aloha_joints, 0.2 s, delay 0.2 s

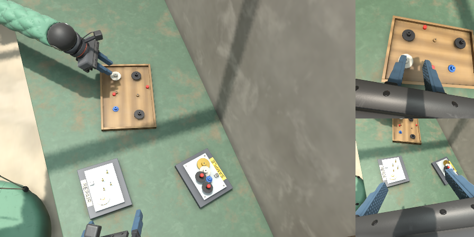R joints -19 51 30 141 -96 75 -49, 501 -381 322, 49 56 -67, 87 -30 39, 110. L joints 32 47 -53 118 -147 59 32, 729 154 98, 59 -33 -74, -48 -88 1, 32. Torso joints 809. Camera 461 -499 1143, 34 31 -89, 85 -50 15
[0.565, 0.825, -0.929, 2.055, -2.571, 1.026, 0.560, 0.29, -0.339, 0.891, 0.520, 2.466, -1.678, 1.303, -0.863, 1.00, 0.809]

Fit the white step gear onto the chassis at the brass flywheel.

[0.532, 0.821, -0.924, 2.012, -2.606, 0.988, 0.569, 0.29, -0.339, 0.891, 0.520, 2.466, -1.678, 1.303, -0.864, 1.00, 0.809]
